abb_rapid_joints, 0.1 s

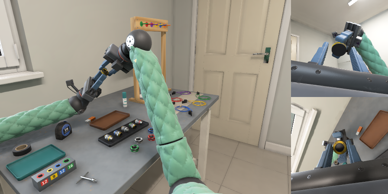R joints 47 10 -13 109 -128 92 36, 845 -48 293, 52 69 -51, 33 -70 -63, 34. L joints 62 28 -67 83 25 60 -143, 847 -34 279, -14 -69 71, -93 -15 -32, 54. Torso joints 558. Camera 107 -215 408, 95 1 -31, 0 -100 -3
T_ROB_R: MoveAbsJ [46.7,9.7,-13.4,109.5,-128.4,91.7,36.3], vmax, fine, tool0;
T_ROB_R: g_MoveTo 34.2;
T_ROB_L: MoveAbsJ [62.4,27.9,-67.4,83.2,24.8,60.5,-143.1], vmax, fine, tool0;
T_ROB_L: g_MoveTo 53.6;
Set_torso [558.1];

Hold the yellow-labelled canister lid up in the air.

T_ROB_R: MoveAbsJ [46.8,9.6,-13.4,109.4,-128.4,91.7,36.4], vmax, fine, tool0;
T_ROB_R: g_MoveTo 24.4;
T_ROB_L: MoveAbsJ [62.4,27.9,-67.4,83.2,24.8,60.5,-143.0], vmax, fine, tool0;
T_ROB_L: g_MoveTo 13.6;
